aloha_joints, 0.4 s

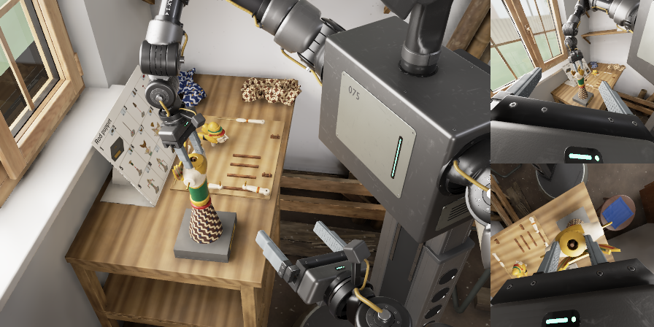R joints -49 132 23 123 -44 20 -157, 386 -359 1082, -17 18 -97, 77 64 -1, 48. L joints 35 53 -14 139 -44 20 -116, 379 128 1304, 7 -100 -7, -92 -4 -39, 110. Torso joints 871. Base. Camera 641 552 1941, -29 -66 -69, -90 44 -5
[0.607, 0.918, -0.249, 2.432, -0.771, 0.345, -2.025, 1.00, -0.848, 2.312, 0.409, 2.150, -0.761, 0.342, -2.737, 0.44, 0.871, 0.000, 0.000, 0.000]

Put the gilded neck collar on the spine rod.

[0.607, 0.918, -0.249, 2.432, -0.771, 0.345, -2.025, 1.00, -0.851, 2.313, 0.408, 2.151, -0.759, 0.339, -2.745, 0.61, 0.871, 0.000, 0.000, 0.000]
